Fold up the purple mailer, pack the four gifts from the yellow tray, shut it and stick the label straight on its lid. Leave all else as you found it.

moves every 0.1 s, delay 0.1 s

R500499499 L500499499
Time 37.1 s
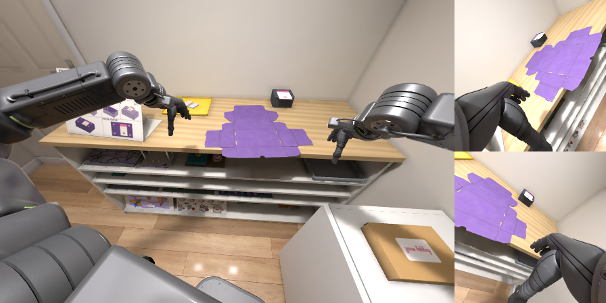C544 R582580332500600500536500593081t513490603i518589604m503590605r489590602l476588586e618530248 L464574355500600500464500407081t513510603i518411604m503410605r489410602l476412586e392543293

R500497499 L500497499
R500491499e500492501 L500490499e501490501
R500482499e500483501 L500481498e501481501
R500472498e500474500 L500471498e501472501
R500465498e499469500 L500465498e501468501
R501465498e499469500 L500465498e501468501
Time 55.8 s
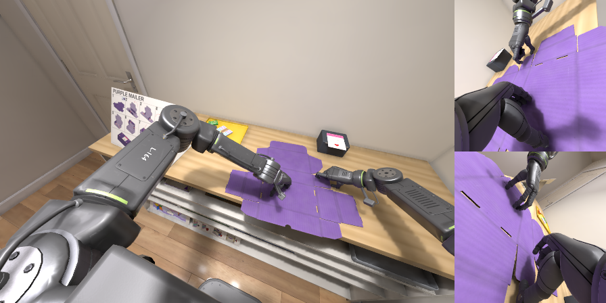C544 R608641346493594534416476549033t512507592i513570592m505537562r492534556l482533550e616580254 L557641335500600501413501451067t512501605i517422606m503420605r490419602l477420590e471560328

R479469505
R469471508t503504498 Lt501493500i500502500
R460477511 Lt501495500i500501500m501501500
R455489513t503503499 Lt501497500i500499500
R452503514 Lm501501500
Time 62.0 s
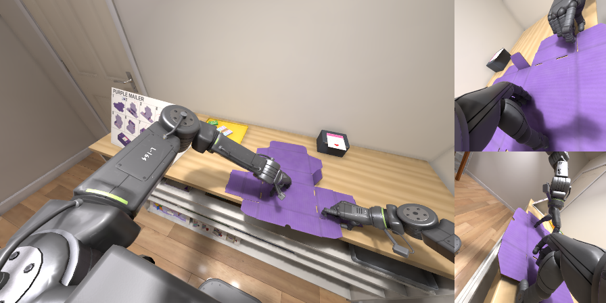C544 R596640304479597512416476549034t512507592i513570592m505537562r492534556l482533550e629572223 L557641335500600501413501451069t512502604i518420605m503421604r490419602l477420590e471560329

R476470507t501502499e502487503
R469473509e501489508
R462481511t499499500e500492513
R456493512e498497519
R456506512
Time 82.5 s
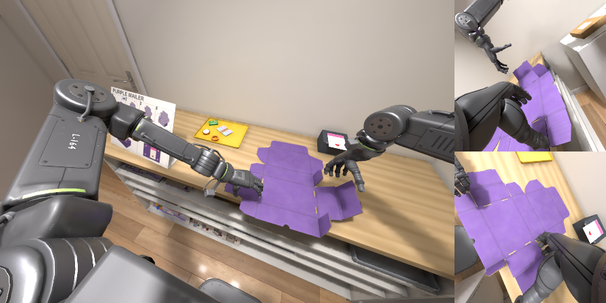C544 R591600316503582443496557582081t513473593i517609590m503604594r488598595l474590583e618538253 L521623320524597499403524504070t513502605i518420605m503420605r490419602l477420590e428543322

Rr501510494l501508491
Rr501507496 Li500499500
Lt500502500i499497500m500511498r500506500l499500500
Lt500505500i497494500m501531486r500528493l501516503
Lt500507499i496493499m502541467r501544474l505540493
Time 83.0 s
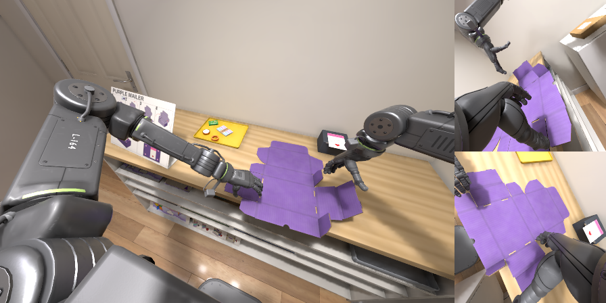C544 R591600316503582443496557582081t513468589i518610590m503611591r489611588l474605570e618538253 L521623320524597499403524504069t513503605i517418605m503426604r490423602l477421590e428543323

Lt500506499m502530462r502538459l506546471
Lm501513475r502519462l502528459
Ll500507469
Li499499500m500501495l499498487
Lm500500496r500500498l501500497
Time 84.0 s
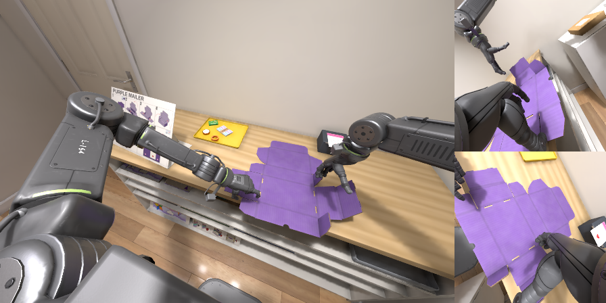C544 R585608318503582442496558582081t513473593i518605594m503605595r490606592l475602573e615538257 L521632320524597499403524504038t513496598i513427599m505463562r492466556l482467551e428550324

R475570506t500500499i500499501 Lt500500499i500499499m501500500r499500500
R486564501t500507504i500494503m500496502 L500505498t500499498i500501499m501500500
R494550499t500501500i500499500m501500500 Lt500492497i501511494m500500499r500500499l500500499
R498535499t500505504i500497502m500498501 Lt501481496i503520493m500500497r500500497l501500498
R499523499t500510505i500495503m500497501 Lt500502498i500498497m499500500r501500500l500500501
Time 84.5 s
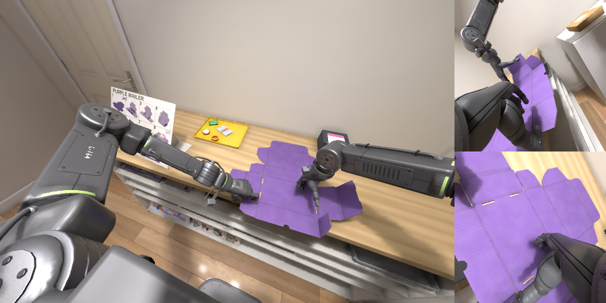C544 R577631320503582442496558581081t513477595i518601596m504603596r490605593l476601575e610549266 L521637320524597499403524504025t513487593i513436593m506463562r491466555l482467549e427557324

R500515499t500512506i500493503 Lt500504498i499494499r500500501l500500501
Rt500495497i500504498m500504500 Lt499511499i498488501m500500502
Ri501507496
Ri501509495m501508498
Ri501510495m501509498 Lt500501500
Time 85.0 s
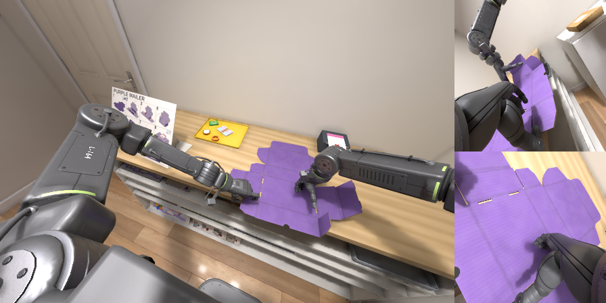C544 R577635322503584446496554584081t513477596i517598597m503600597r490605593l476601575e611552268 L521637321524597500403524504031t513490591i513431592m505463562r492466555l482467550e428557325

Rt500498499i501510495m501510498
Ri501511494m501510498
Ri502512493m501511497
Rm501512497
Ri502513492m501513497 L502500502
Ri502514492 L502500503
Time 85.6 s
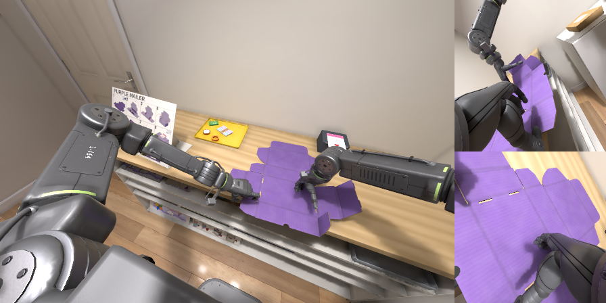C544 R577635322503584446496554584081t513474594i518600596m503601596r490605593l476601575e611552268 L521637321524597500403524504031t513491591i513431592m505463562r492466555l482467550e428557325

Ri501512492m501514496
Rm501515496
Ri500502498m501516495
Ri499494504m501518494
Ri499492506m501520493
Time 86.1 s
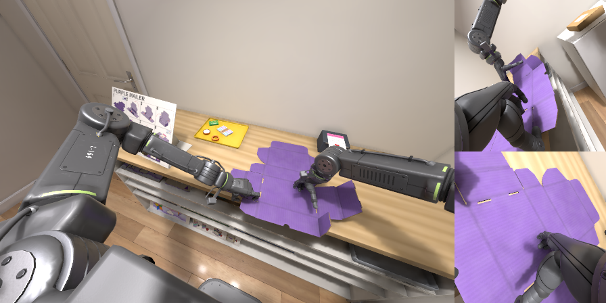C544 R577635322503584446496554584081t513474594i519613589m503599597r490605593l476601575e611552268 L522637321524597500403524504031t513491591i513431592m505463562r492466555l482467550e429556325

Ri499493505m501521493 L500501500
R501509496i499493504m501521492 L500509500
R501511496i499493504 L500518500
Rm501521491 L501525500
Ri500497502m501522490 L503526500
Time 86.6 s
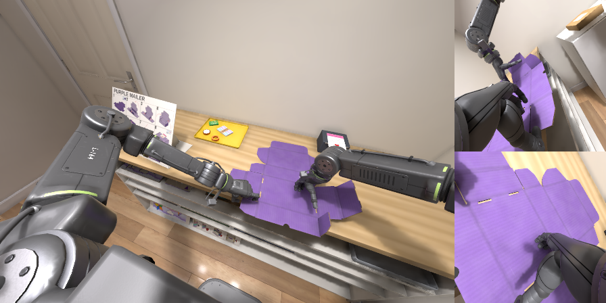C544 R577635323503585447497553585081t513474594i518604594m503599597r490605593l476601575e611552268 L521639321524597500403524504031t513491591i513431592m505463562r492466555l482467550e429558325

L506520499
Rm502523489 L509512499
L510505498
Rm502524488 L510502498
L508499499
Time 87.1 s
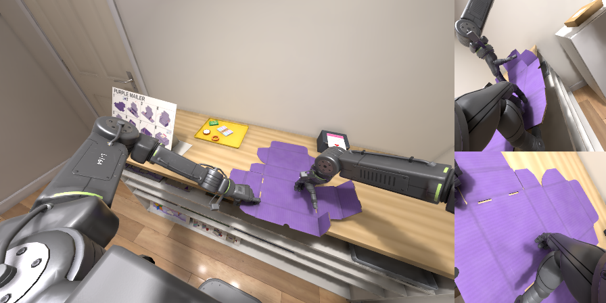C544 R577635323503585447497553585081t513474594i518604594m503600597r490605593l476601575e611552268 L524645321524597500403524504031t513491591i513431592m505463562r492466555l482467550e431565326

Rm502524488 L504497500
Rm502525487 L501491501
L500484501
L502478501
Ri500496503m502525486 L505473500
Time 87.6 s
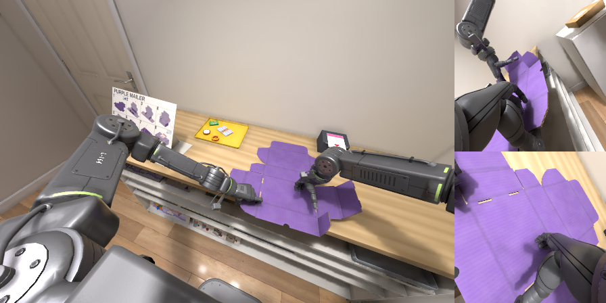C544 R577635323503585447497553585081t513474594i518605594m503600597r490605593l476601575e611552268 L525642321525597500403525504031t513491591i513431592m505463562r492466555l482467550e431564326

Rm502526486 L511470498
L517469496
Ri500495502m502524486 L526472493
L534477491
Rm501524487 L541487488t500500499
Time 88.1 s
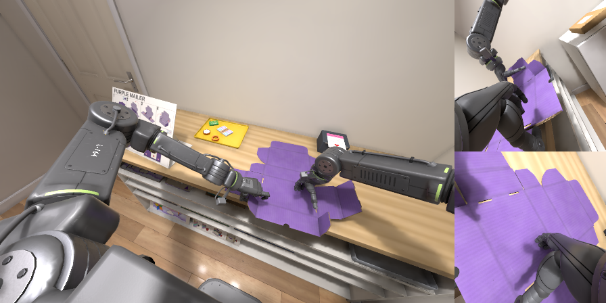C544 R577635323503585447497553585081t513474594i517605594m504603595r490605593l476601575e611552268 L530631319524597500403524504031t513491591i513431592m505463562r492466555l482467550e434556327

L545499487
L543512488
L539524489
Rm501523488 L530530492
L521532495
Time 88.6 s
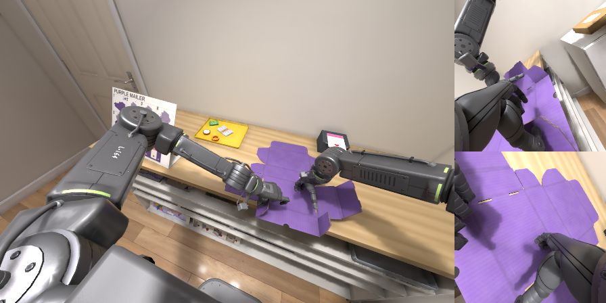C544 R577635322503585447497553585081t513474594i518603595m504603595r490605593l476601575e611552268 L546633314524597499403524504031t513491591i513431592m505463562r492466555l482467550e447561330

Ri501497502 L513525498
L507514499
L501497501
L497481502t501501500
Ri500498502m500522489 L491467504e492466503
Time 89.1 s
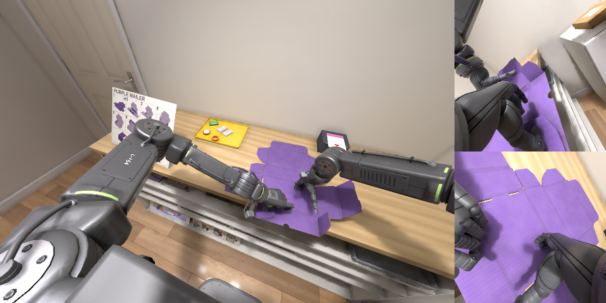C544 R577635322503585447496553585081t513474594i518603595m504603595r490605593l476601575e611552268 L550639313524597500403524504031t512490591i513431592m505463562r492466555l482467550e452569330

L485459509e486454503
L479462528
Ri501498501 L475469552
L475481573t499500500
Ri501498501 L478490587
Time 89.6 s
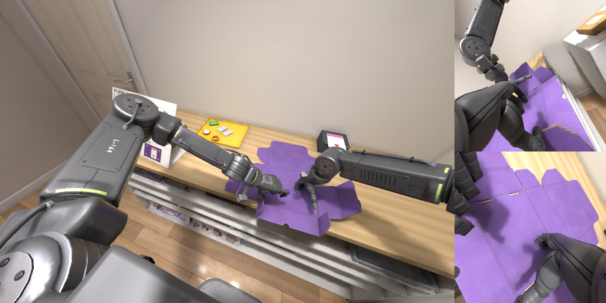C544 R577635323503585447496553585081t513474594i517603595m504603595r490605593l476601575e611552268 L543626321525597500403525504032t513491591i513431592m505463562r492466555l482467550e447553330

Ri501499501 L483500593e533462495
Rm500521490 L487510594e532494500
L490521590e527524505
L492530583500500503500e526542506
Ri501499500 L495541563501500506500e526550505
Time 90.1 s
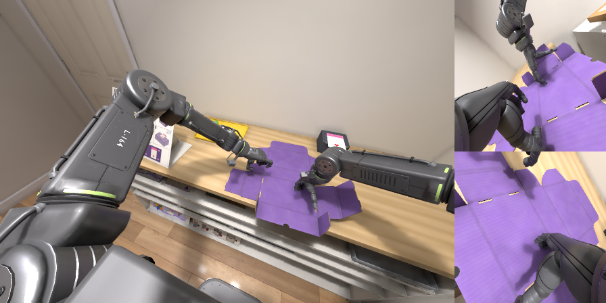C544 R577635322503585448496553585081t513474594i518603595m504603595r490605593l476601575e611552268 L537628355525597499403525504032t512491591i513431592m505463562r492466555l482467550e457540329

Ri501500500 L497549540501500509500e525549502
Re495508506 L500546519501499512500e523538500
Rm500521491e495507506 L503537508501499513500e522525498
L506523501501499511500e519513498
Rm499520491 L509513499e513506497
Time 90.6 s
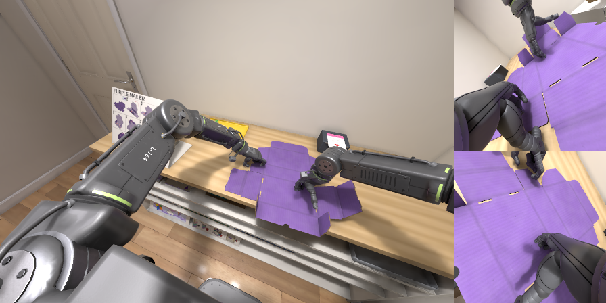C544 R577634322503585448496553585081t513474594i518603595m504603595r490605593l476601575e611552268 L536642367513599499401513504032t512491591i513431592m505463562r492466555l482467550e467556330

Ri501501499 L510506498e508505499
L510503498e504504499
Ri501502499 L507501499500500498500e497507501
L506498499500500494500
L503494499499500489500t501497500
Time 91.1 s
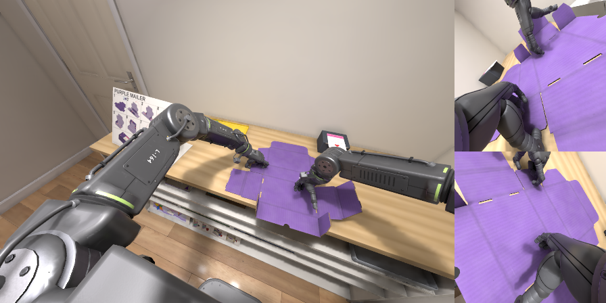C544 R577635322503585447497553585081t513474594i518603595m503603595r490605593l476601575e612552268 L539644367509600500401509504034t512493591i513431592m505463562r492466555l482467550e471558330

L502489500499500485500e468514503
Ri501502499m501520491 L503482500499500487500t502496499e470510503
L507476499t502495498
L513471497t502494498
L520469494t502494498
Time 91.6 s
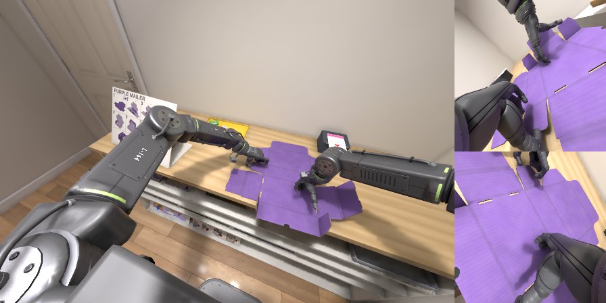C544 R577635322503585447497553585081t513474594i518603595m503603595r490605593l476601575e612552268 L539638367523597500403523504034t512493592i513431592m505463562r492466555l482467550e462561330

L530472491t502494498
R502511498i501502498m502520491 L539478488t502495498
L546490486
Rm502519492 L548503486t501499499
Ri500500501 L545518487t501502500
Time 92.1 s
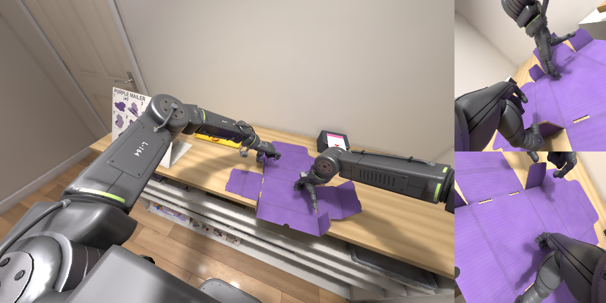C544 R577635323503585447497553585081t513474594i519605593m503603595r490605593l476601575e611552268 L551628364523597500403523504026t513486589i513431592m505463562r492466555l482467550e466554331

Ri499499501 L540527489
L531531491t500503500e524536493
Ri499499501 L522532494t500503500
L513525497t500503500
Ri499498501 L506513499t500503500
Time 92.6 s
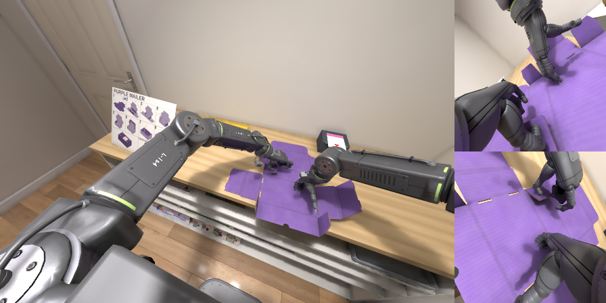C544 R577635323503585448496553585081t513474594i518605594m504602595r490605593l476601575e611552268 L563638359524597499403524504030t514489590i513431592m505463562r492466555l482467550e477563328

L501497501t499503500
L497482502
Rm500520492 L491467504
L482458504
Ri498498502 L459455497500502500500
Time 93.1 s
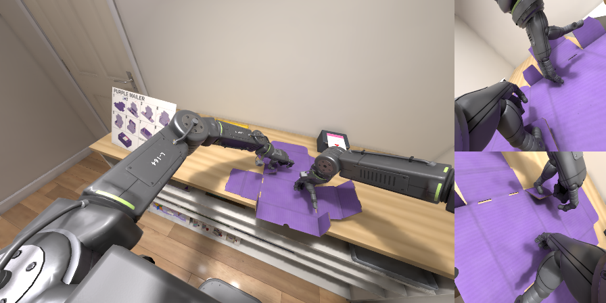C544 R577635323503585448496553585081t513474594i518605594m504602596r490605593l476601575e611552268 L563633359524597500403524504032t513492591i513431592m505463562r492466555l482467550e477562328

L434458487500505500500t500499500
L412473480500510502500
L403491479499513504500
L423502484499512504500
Rm501520491 L453505490
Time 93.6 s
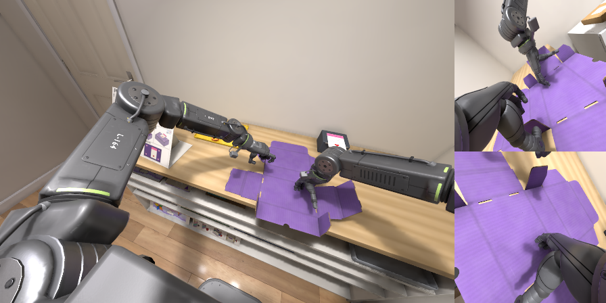C544 R577635323503585448496553585081t513474594i517605595m503602596r490605593l476601575e611552268 L536622354522597499403522513032t513491591i513431592m505463562r492466555l482467550e453547330

Ri499497501
Rm502520491
Ri500497501
hold
Rm502521491
hold
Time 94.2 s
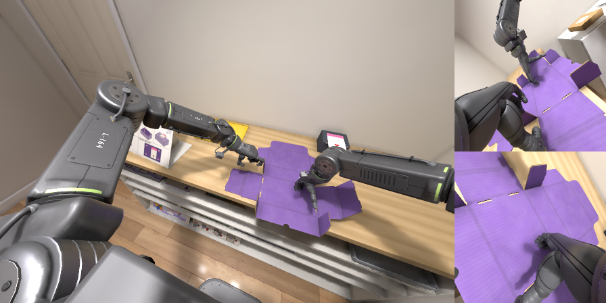C544 R577635323503585448496553585081t513474594i517604595m503602596r490605593l476601575e611552268 L528623352520598497404521517032t513491591i513431592m505463562r492466555l482467550e444545329

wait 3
Rm501521490 L473514498500504503500e480509497
Ri500499500 L449528496501508506500e463523494
L442545497501509507500e460536493
L454552500501506507500e476536496
Ri500500501 L473543502
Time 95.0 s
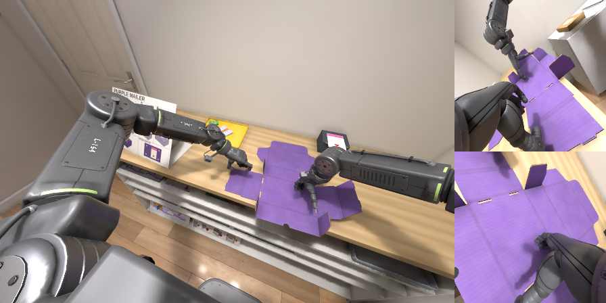C544 R577635323503585447496553585081t513474594i517603594m503602595r490605593l476601575e611552268 L515631351516599497404516524032t513491591i513431592m505463562r492466555l482467550e436551327

L488527502
L496512501500501502500
hold
Ri501500500 L500502501
hold
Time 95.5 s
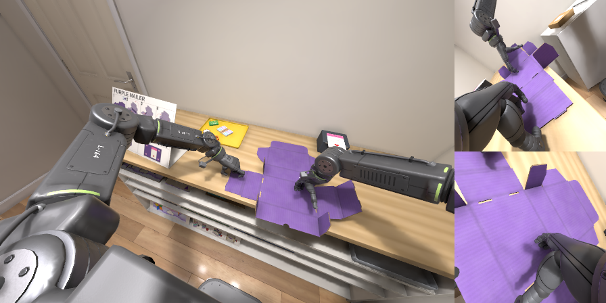C544 R577635323503585447496553585081t513474594i517603595m503602595r490605593l476601575e611552268 L510639351512599497404512526032t513491591i513431592m505463562r492466555l482467550e434557327

Ri501501500 L501502501
Rm502520491 L501508501500500501500
L501515500501500502500
L502517500501500503500
Rm501519492 L504515500
Ri501501499 L507510499
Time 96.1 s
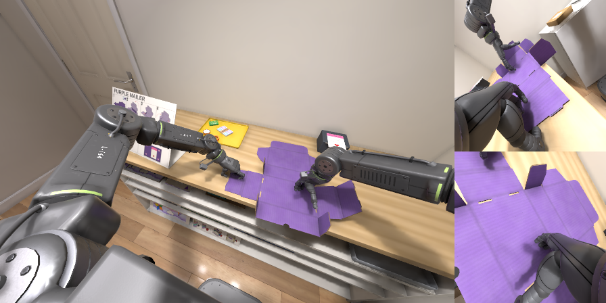C544 R577635323503585448496553585081t513474594i518604595m504603595r490605593l476601575e611552268 L510643351510599498404510526032t513491591i513431592m505463562r492466555l482467550e435559328

L509506499
L510504498500500501500
L510503498500500500500
Ri501502499 L507501499498500495500
L505497499496500489500
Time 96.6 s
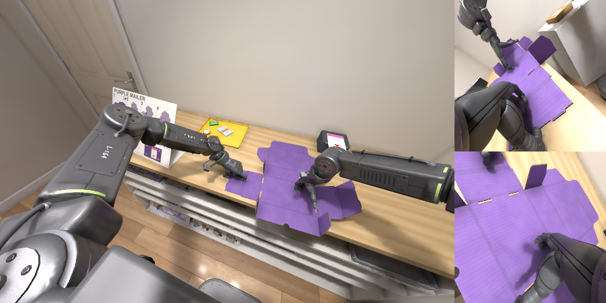C544 R577635323503585447497553585081t513474594i518603595m503603595r490605593l476601575e611552268 L513644351509600499404509526033t513492591i513431592m505463562r492466555l482467550e438559328

L503495500495500485500
L502493500495500483500t500497499
L502491501495500483500
Rm502519492 L502490501496500483500t500495499
Ri502503498 L502489500496500484500
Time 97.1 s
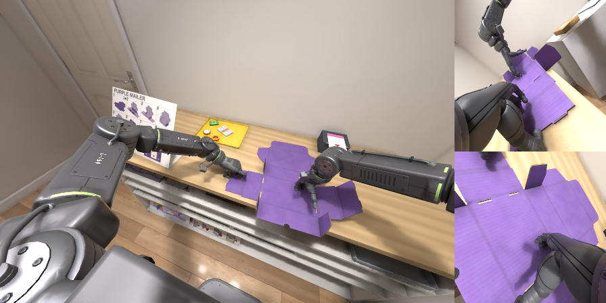C544 R577635322503585447497553585081t513474594i517603595m503602595r490605593l476601575e612552268 L513641350527596493407527525034t513494592i513431592m505463562r492466555l482467550e432565326

L503488500496500486500t500494498
L506487499497500489500
L508486498497500492500t500493497
Ri501502499 L513483496
Rm503519492 L517481495
